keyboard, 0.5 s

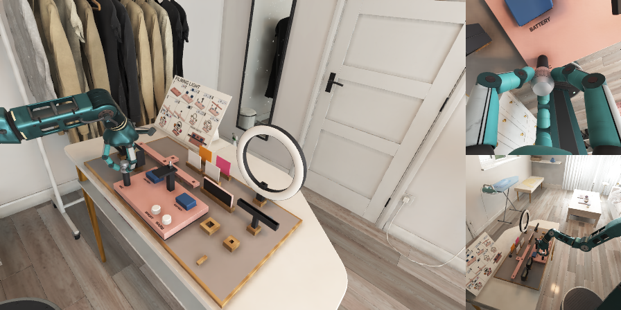R -306 473 668, -1 100 -1, -15 -1 -99, 27, tips 0 -23 152, 18 10 151, -19 11 152. Base. Camera 595, 6 51 86, 99 -11 0

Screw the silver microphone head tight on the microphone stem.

> q24 z8 thumb 0 -10 2 index 11 6 3 middle -10 6 3
